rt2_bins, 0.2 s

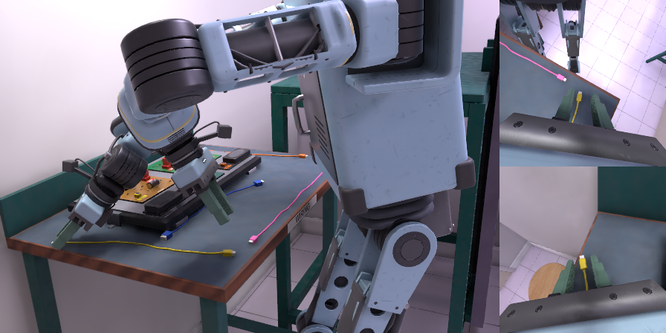R 611 20 836, 71 2 -71, 3 -100 0, 30. L 269 118 910, -48 11 -87, 23 97 0, 30. Base. Camera 268 1009 1307, -5 -94 -32, -100 7 -4

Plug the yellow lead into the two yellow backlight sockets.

0 128 128 128 130 127 128 255 128 128 128 128 128 128 185 128 128 128
